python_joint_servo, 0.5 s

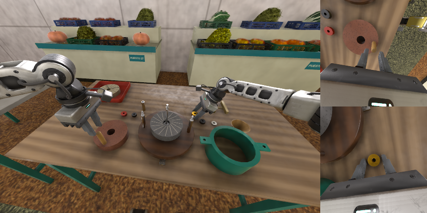R joints 81 36 -96 66 -68 63 -64, 557 -167 17, 3 43 -90, 100 -7 0, 45. L joints 99 67 -94 127 -84 91 -34, 344 249 134, 0 0 -100, -100 7 0, 29. Torso joints 379. Base. Head 3 41. Camera 124 5 440, 75 5 -66, 6 -100 0
right.servo_j([1.417, 0.632, -1.680, 1.154, -1.195, 1.106, -1.112])
right.gripper.move(0.045)
left.servo_j([1.729, 1.173, -1.635, 2.220, -1.471, 1.596, -0.590])
left.gripper.move(0.029)
torso.move(0.379)
base.move(0.000, 0.000, 0.000)
head.move(0.061, 0.719)

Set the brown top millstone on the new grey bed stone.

right.servo_j([1.418, 0.635, -1.680, 1.157, -1.196, 1.105, -1.106])
right.gripper.move(0.000)
